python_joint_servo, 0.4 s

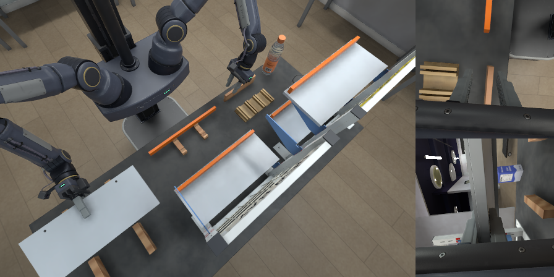R joints 57 36 2 121 -57 -74 88, 465 -445 187, 100 -1 -5, -5 0 -100, 12. L joints 69 31 53 115 147 -50 -89, 361 301 124, 0 -34 -94, -100 1 0, 36. Torso joints 511. Base. Camera 713 -171 912, -26 26 -93, 64 77 4
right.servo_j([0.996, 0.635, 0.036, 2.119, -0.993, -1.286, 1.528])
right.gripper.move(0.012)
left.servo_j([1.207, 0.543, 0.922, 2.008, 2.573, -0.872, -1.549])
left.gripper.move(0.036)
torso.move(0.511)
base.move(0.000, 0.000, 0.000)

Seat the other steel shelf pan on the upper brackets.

right.servo_j([0.917, 0.357, 0.104, 2.383, -0.863, -1.248, 1.498])
right.gripper.move(0.001)
left.servo_j([1.207, 0.544, 0.922, 2.008, 2.572, -0.871, -1.549])
